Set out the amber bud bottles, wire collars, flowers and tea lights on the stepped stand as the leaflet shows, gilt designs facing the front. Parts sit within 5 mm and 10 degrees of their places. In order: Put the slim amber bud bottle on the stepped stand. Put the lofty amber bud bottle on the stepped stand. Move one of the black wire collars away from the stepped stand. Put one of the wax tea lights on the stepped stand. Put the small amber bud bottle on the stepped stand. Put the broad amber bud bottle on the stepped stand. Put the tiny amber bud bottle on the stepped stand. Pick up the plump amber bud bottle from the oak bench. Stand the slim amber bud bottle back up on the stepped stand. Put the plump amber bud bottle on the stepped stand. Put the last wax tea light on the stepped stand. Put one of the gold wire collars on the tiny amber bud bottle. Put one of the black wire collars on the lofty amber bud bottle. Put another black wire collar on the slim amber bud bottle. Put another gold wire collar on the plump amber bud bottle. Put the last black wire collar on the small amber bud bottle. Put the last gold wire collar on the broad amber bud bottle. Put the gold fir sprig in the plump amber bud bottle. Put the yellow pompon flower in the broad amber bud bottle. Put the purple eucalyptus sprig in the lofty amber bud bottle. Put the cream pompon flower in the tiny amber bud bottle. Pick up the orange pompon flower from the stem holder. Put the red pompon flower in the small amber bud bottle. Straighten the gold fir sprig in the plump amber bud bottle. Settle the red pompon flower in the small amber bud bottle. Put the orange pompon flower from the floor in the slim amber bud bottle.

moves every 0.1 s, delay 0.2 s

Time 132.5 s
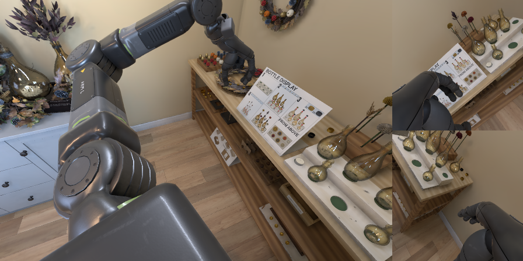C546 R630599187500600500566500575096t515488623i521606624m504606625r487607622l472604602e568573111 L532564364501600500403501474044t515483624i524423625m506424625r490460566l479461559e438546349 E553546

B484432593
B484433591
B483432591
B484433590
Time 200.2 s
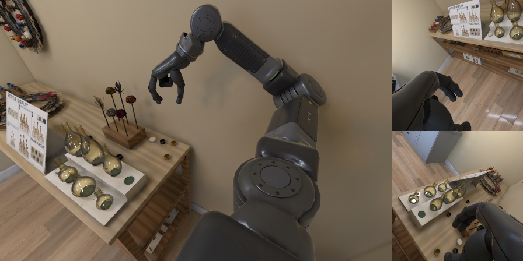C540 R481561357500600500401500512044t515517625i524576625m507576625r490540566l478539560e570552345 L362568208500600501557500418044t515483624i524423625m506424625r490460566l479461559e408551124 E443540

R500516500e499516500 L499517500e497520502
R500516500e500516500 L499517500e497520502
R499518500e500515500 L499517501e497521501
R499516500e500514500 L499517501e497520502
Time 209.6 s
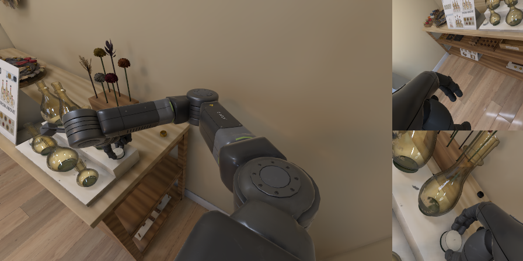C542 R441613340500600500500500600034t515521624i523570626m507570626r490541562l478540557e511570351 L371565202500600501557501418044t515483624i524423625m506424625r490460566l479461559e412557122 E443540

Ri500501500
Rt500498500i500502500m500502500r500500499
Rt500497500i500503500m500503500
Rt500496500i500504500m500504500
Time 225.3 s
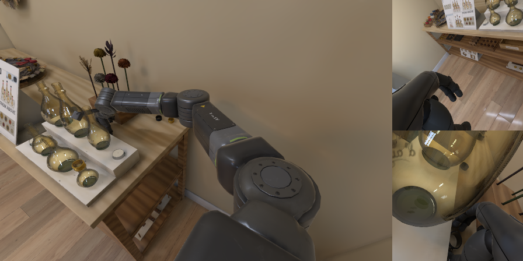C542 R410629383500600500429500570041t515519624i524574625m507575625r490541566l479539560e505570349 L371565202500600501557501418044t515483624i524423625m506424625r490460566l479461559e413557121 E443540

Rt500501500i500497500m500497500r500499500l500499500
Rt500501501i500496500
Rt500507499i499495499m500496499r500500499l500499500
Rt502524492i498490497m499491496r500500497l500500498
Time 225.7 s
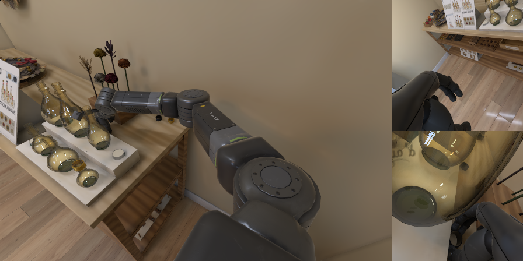C542 R410629383500600500429500570028t515527624i524569625m506570625r490540566l479539559e505570349 L371565202500600501557501418044t515483624i524423625m506424625r490460566l479461559e413557121 E443540

Rt503530488i498488496m499489495l501500497
Rt503523491i499490497m500491496r500500497
Rt502521493i499487497m500488496r500500497l501501497
Rt502519494r500500497
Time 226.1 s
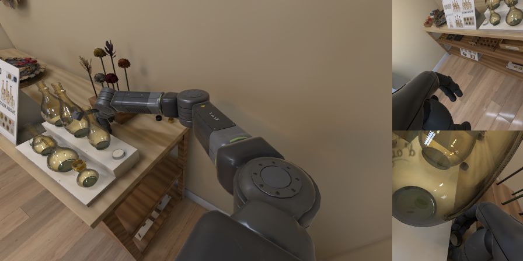C542 R410629383500600500429500570024t515530623i523569625m505569625r490540563l479539557e505570349 L371565202500600501557500418044t515483624i524423625m506424625r490460566l479461559e413557121 E443540

Rt501518495r500500497l500500498
Rt501516495i498490497m500491497r500500497l500500498
Rt501513496i499493498m500494498l500500498
R501492500t501508498i499497499m501497499r500501498l500501498
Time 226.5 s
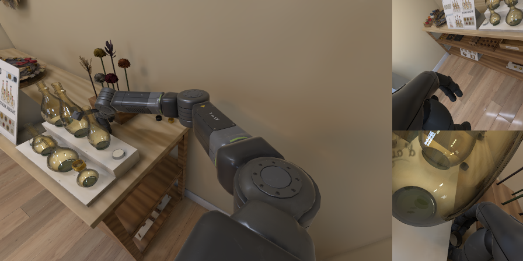C542 R410629383500600500429500570024t515528624i524567625m506568624r490540560l479539554e505570349 L371565202500600501557501418044t515483624i524423625m506424625r490460566l479461559e413557121 E443540

R501480500t500507499m501497500
R500464500t501511498i499495499m500496499r500501499l500501499
R500451499t501514496i499493498m500494498r499501499l500501499e502478504
R501444499i499494499e500474504
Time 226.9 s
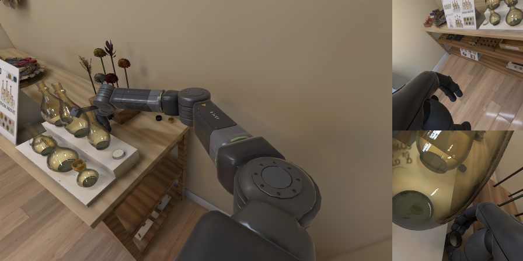C542 R411625383500600500429500570026t515527624i524568625m506569625r491540558l479540552e505569349 L371565202500600501557500418044t515483624i524423625m506424625r490460566l479461559e413557121 E443540

R501441500t501511497m500495498r499501499l500501499e499474502
R500440499t501510498r500501499e497475500
R499441497
R497442494r500502499
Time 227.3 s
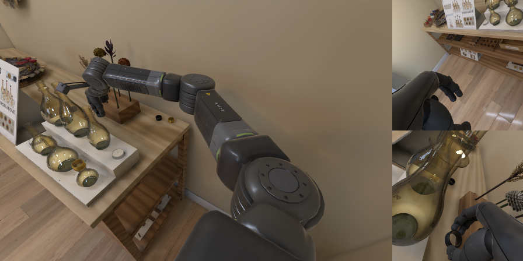C542 R410602383500600500429500570025t515528624i524568625m506569625r490541557l478541551e506559350 L371564202500600501557501418044t515483624i524423625m506424625r490460566l479461559e413557121 E443540

R494442491i499495499m500495499
R490445485t500509498m500496499
R485447479t500508498i500496499
R481453473t500507498m500497499e475474485
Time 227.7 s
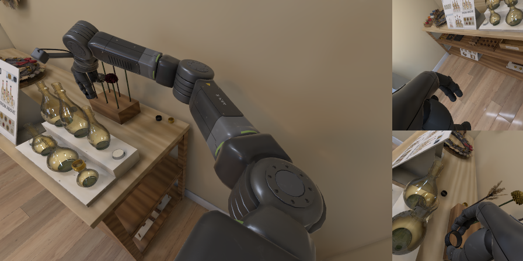C542 R408579380500600500429500570026t515527624i523568625m506568625r490543556l478542551e503550349 L371565202500600501557500418044t515483624i524423625m506424625r490460566l479461559e413557121 E443540

R478458469t500506498i500497499e473474482
R480468471t501505499r500500501l500500501e476480483
R485484479t501508498e483489487 Le500498500
R492496489t502512497i499495499m500495499
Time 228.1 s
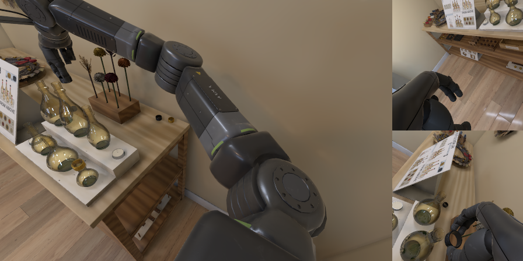C542 R400561369500600500429500570026t515527624i524568625m506569625r490543556l478542551e494539343 L372564202500600501557500418044t515483624i524423625m506424625r490460566l479461559e413557121 E443540

R498499496t501515496i499493498m500494498
R502501500m500493498r500500499l501500499
Ri499492498
hold
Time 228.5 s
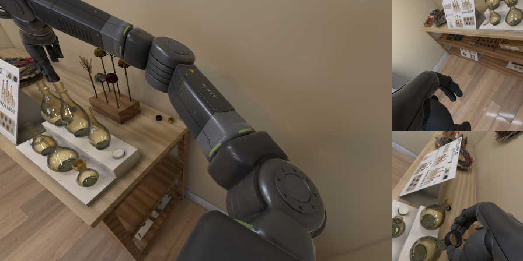C542 R397559365500600500429500570025t515528624i524568625m506569625r490543557l478542552e489536340 L372565202500600501557500418044t515483624i524423625m506424625r490460566l479461559e413557121 E443540

hold
hold
Rt501513497i498493499
hold
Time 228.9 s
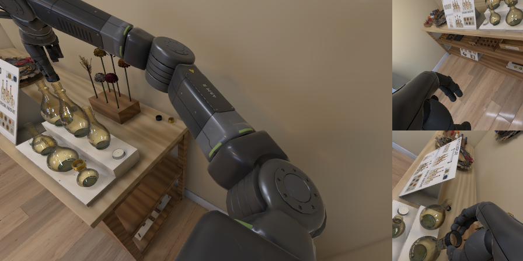C542 R397559365500600500429500570025t515528624i524568625m506568625r490543556l478542551e489536340 L371565202500600501557501418044t515483624i524423625m506424625r490460566l479461559e413557121 E443540

R502500501
R502506501t501511497i499494498m500495498
R502512501t501508498i499495499m500496499
R502515500t501506499i500497499m500497499
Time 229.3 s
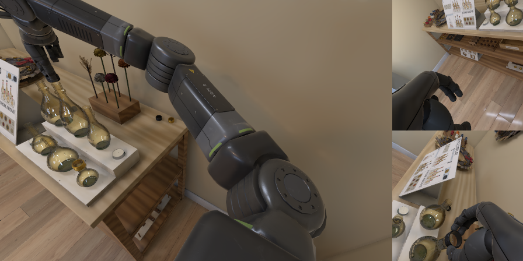C542 R397559365500600500429500570025t515528624i523568626m506568625r490543556l478542551e489536340 L371565202500600501557501418044t515483624i524423625m506424625r490460566l479461559e413557121 E443540

R502514500t501506499l500500501
R501513500r500500501
R502512500t500504499i499498500m500498500
R502507500t500501500i500499500m500499500r500500499l500500499
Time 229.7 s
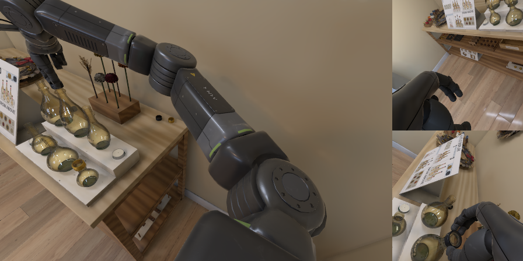C542 R397565365500600500429500570026t516527624i524568625m506568625r490543556l478542551e490539342 L371565202500600501557500418044t515483624i524423625m506424625r490460566l479461559e413557121 E443540

Rt500499500i500501500m500501500r500500499l500500499
Rt500499500i500501500m500501500
R501499500t500498500i500502500m500502500
Rt500498500i500503500m500503500
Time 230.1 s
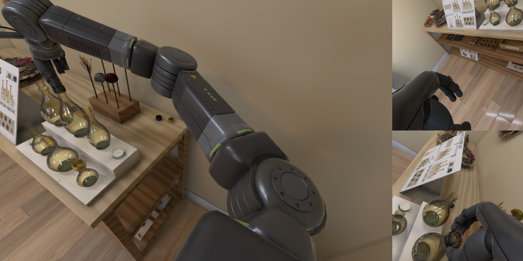C542 R397568365500600500429500570028t515525624i524569626m506569625r490543556l478542551e491541343 L371565202500600501557501418044t515483624i524423625m506424625r490460566l479461559e413557121 E443540

Rt500494500i500506500m500506500r500499502l501500501
Rt500493500i500506500r500499504l500499503
Rm500504500l501497504
Rr500499506l501498505
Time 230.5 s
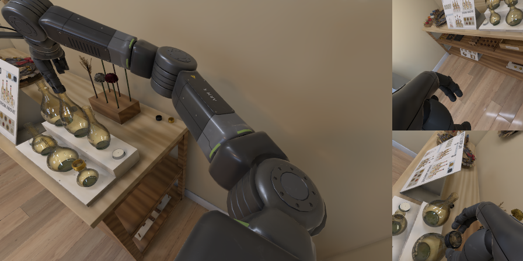C542 R397568365500600500429500570037t515522624i524573626m506574626r490542557l478541551e491541343 L371565202500600501557501418044t515483624i524423625m506424625r490460566l479461559e413557121 E443540

Rl501499503
Rr500500503
Rr500500502l500500502
Rr500500502
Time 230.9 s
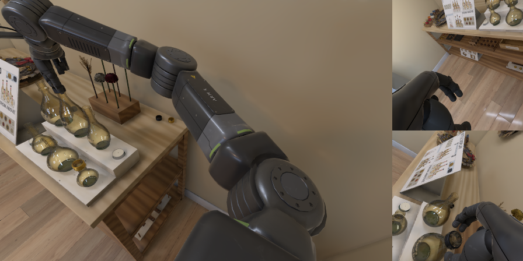C542 R397568365500600500429500570044t515518624i524576626m506576626r490541563l479539556e491541343 L371565202500600501557501418044t515483624i524423625m506424625r490460566l479461559e413557121 E443540

hold
Rl500500502
Rr500499501
hold
R502492500t500496500i500504500m500504500
R502482500
R505472503
R511467508
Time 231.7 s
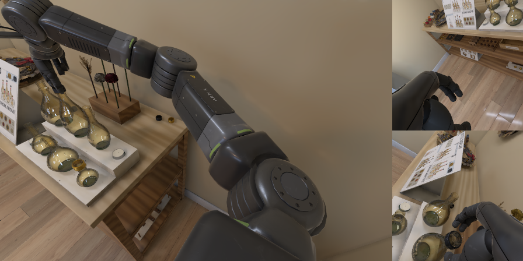C542 R397567365500600500429500570045t515517624i524577626m506577626r490540566l478539559e491541342 L371565202500600501557500418044t515483624i524423625m506424625r490460566l479461559e413557121 E443540

R523476516
R537491525e530498516
R546506533499501500500e540506521
R548510534e543510519
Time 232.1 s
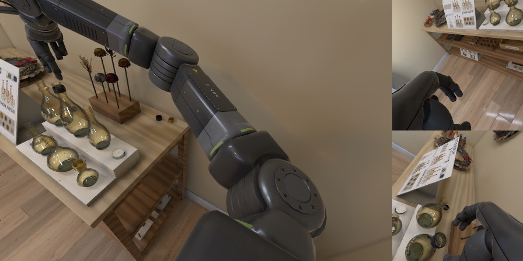C542 R401556368500600500429500570051t515514624i524580626m506580626r490540566l478539559e492536342 L372565202500600501557501418044t515483624i524423625m506424625r490460566l479461559e413557122 E443540

R546514532 Le500500500
R544517530e540515514
R542528529e541517511
R539526528
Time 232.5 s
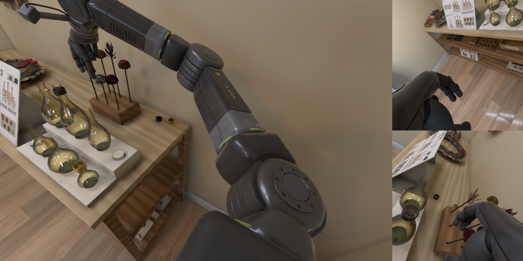C542 R418560381499600500429499571051t515514624i524580626m506580626r490540566l478539559e508541350 L371565202500600501557501418044t515483624i524423625m506424625r490460566l479461559e413557121 E443539

R538532526
R538537525
R534537524
R533540523
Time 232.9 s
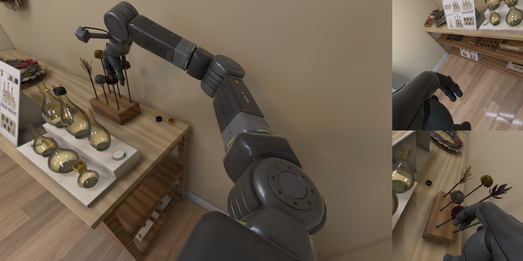C542 R435573393500600500429500571051t515514624i524580626m506580626r490540566l478539559e524548354 L371566202500600501557500418044t515483624i524423625m506424625r490460566l479461559e412557121 E443540

R532541522
R532542521
R530542520
R529544520
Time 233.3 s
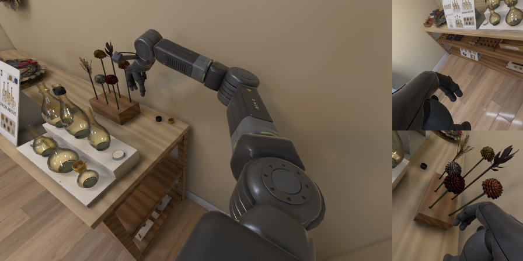C542 R448589402500600499429500571051t515514624i524580626m506580626r490540566l478539559e536555354 L371566202500600501557500418044t515483624i524423625m506424625r490460566l479461559e412557121 E443540

R525545517
R519548513
R512542508e505508499
R506533503e501505500
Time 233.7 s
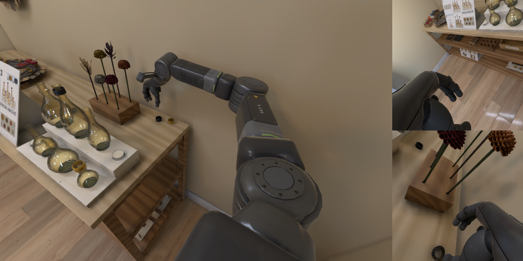C542 R459608410500600499429500571051t515514624i524580626m506580626r490540566l478539559e544560353 L371565202500600501557501418044t515483624i524423625m506424625r490460566l479461559e412557121 E443540

R501518500
R500507499
hold
hold
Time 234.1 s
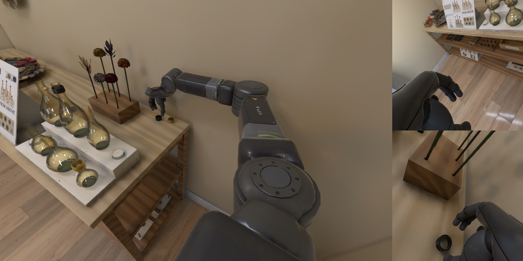C542 R463621412500600499429500571051t515514624i524580626m506580626r490540566l478539559e545562353 L371564202500600501557501418044t515483624i524423625m506424625r490460566l479461559e412557121 E443540

hold
hold
hold
R499498499
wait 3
R500508499
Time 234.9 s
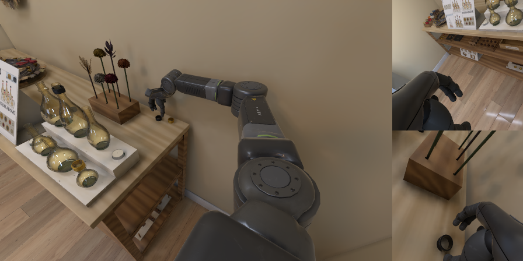C542 R463621412500600499429500571051t515514624i524580626m506580626r490540566l478539559e545562353 L371565202500600501557500418044t515483624i524423625m506424625r490460566l479461559e412557121 E443540

R500516498501499500500
R500520498
R500517499
R501510500
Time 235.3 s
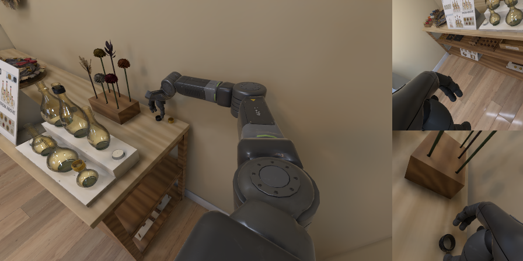C542 R462625412500600500429500570051t515514624i524580626m506580626r490540566l478539559e545563353 L371565202500600501557501418044t515483624i524423625m506424625r490460566l479461559e412557121 E443540

hold
hold
Rt500504500i500497500m500497500
R500499499t500509500i500491500m500491500
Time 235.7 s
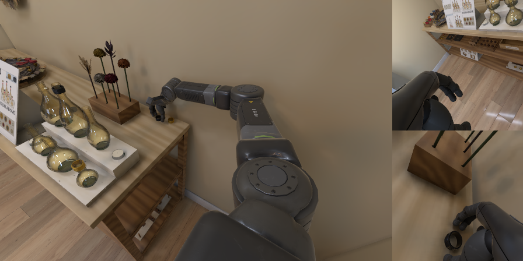C542 R462630412500600500429500570051t515514624i524580626m506580626r490540566l478539559e544565353 L371565202500600501557501418044t515483624i524423625m506424625r490460566l479461559e412557121 E443540

Rt500512500i500488500m500488500
Rt500509499i499496499m500496499
Rt500499500i500498500m500498500
Rt500502500i500497500m500497500
Rt501510498i499492499m500493498r500500499l501500499
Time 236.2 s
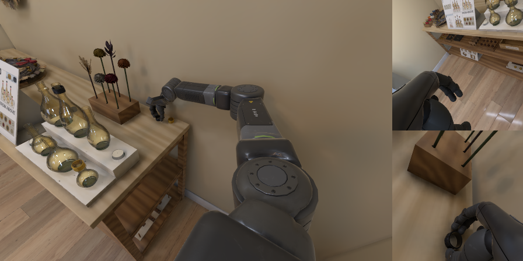C542 R462630412500600500429500570031t515524624i524570625m506570625r490540566l478539559e544565353 L371565202500600501557501418044t515483624i524423625m506424625r490460566l479461559e412557121 E443540

Rt500501500i500498500m500498500r500500501l501500500
Rt500504499i500498499m500497499
Rt501516496i499492498m500492498r500500498l500500499
Rt502528491i498486496m499486495l500500497
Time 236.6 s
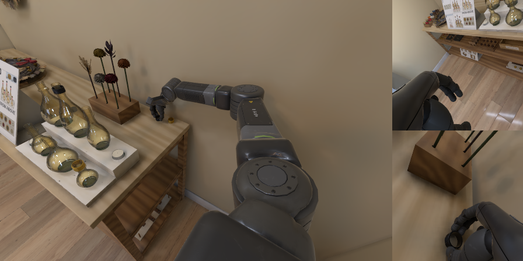C542 R462630412500600500429500570027t515526624i523567625m506568625r490540565l479539559e544565353 L371565202500600501557500418044t515483624i524423625m506424625r490460566l479461559e412557121 E443540

Rt502527491
Rt502524492r500500497l501500497
Rt502520494i499490497m500489496r500500497
Rt501516496i499492498m501491497l501501498
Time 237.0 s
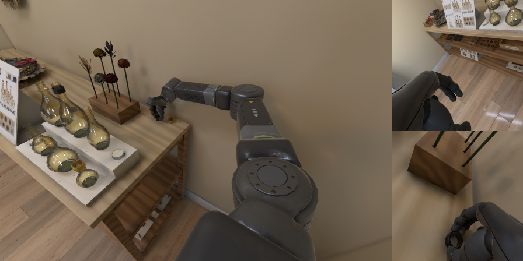C542 R462630412500600500429500570024t515527624i523566625m505567625r490540563l479539557e544565353 L371565202500600501557501418044t515483624i524423625m506424625r490460566l479461559e412557121 E443540

Rt501512497i500494499m501493498r500500497l500500498
R500492500t500508498i500496499m500495498l500500498
R500481500t500506499i500497500m500496499r500500497l500500498
R498467497t500504499i499498500m500497499r499501498l500501499
